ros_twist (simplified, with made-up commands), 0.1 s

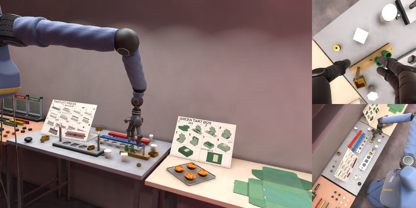R 452 -765 921, 0 1 -100, 72 69 0, 70, tips 0 -47 176, 15 46 178, -15 46 178. Base. Camera -900 -1172 1419, 96 20 -17, 22 -97 7

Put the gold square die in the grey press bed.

twist: {linear: {x: 0.120, y: -0.192, z: 0.023}, angular: {x: -0.02, y: 0.01, z: 0.66}}
gripper: {position: 0.071}
thumb: {thumb_x: 0.000, thumb_y: 0.000, thumb_z: 0.000}
index: {index_x: 0.000, index_y: 0.000, index_z: 0.000}
middle: {middle_x: 0.000, middle_y: 0.000, middle_z: 0.000}
cmd_vel: {linear: {x: 0.000, y: 0.000}, angular: {z: 0.00}}
